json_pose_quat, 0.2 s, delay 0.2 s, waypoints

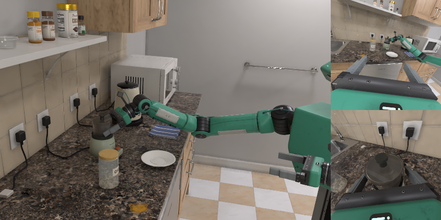R 819 -622 120, 88 -11 -47, -12 -99 1, 110. L 525 59 202, 43 -90 -7, -90 -43 1, 110. Camera 1306 570 649, -53 -78 -32, -83 55 5
{"right": {"position": [0.819, -0.622, 0.120], "rotation": [0.034, 0.855, -0.050, 0.516], "gripper": 0.110}, "left": {"position": [0.525, 0.059, 0.202], "rotation": [0.365, 0.621, -0.389, 0.575], "gripper": 0.110}}

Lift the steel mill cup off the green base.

{"right": {"position": [0.821, -0.622, 0.119], "rotation": [0.034, 0.854, -0.050, 0.516]}, "left": {"position": [0.524, 0.058, 0.201], "rotation": [0.365, 0.620, -0.389, 0.576]}}
